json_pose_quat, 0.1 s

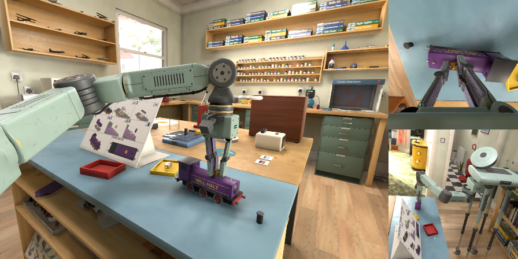R 697 -91 87, 0 0 -100, -3 100 0, 16. Base. Camera 258 -315 294, 80 56 -20, 57 -82 2
{"arm": {"position": [0.697, -0.091, 0.087], "rotation": [0.001, -0.014, 1.000, -0.002], "gripper": 0.016}, "base": [0.000, 0.000, 0.000]}

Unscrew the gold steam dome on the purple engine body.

{"arm": {"position": [0.697, -0.091, 0.088], "rotation": [0.001, -0.281, 0.960, -0.002], "gripper": 0.012}}
